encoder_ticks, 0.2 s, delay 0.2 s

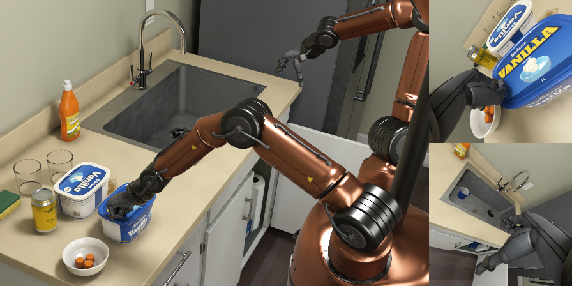R joints -37 -8 -58 120 -55 27 38, 400 -405 345, 0 -1 -100, 90 -43 0, 81, tips 13 -10 103, 18 89 104, 3 90 105, -11 90 102. L joints -16 66 -31 81 7 2 6, 647 170 88, -1 0 -100, -99 -15 1, 0, tips 29 -55 85, 17 -35 53, 5 -34 54, -8 -31 50. Torso joints 289. Camera -24 1171 1138, 32 -77 -55, -90 -43 7
1626,1960,1390,3416,1419,2351,2480,81,13,-10,103,18,89,104,3,90,105,-11,90,102,1861,2796,1693,2970,2131,2068,2118,0,29,-55,85,17,-35,53,5,-34,54,-8,-31,50,289

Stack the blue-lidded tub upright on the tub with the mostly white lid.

1626,1960,1390,3416,1419,2351,2480,81,13,-10,103,18,89,104,3,90,105,-11,90,102,1777,2765,1646,3007,2150,2100,2145,0,29,-55,86,17,-36,53,5,-34,53,-9,-30,50,289
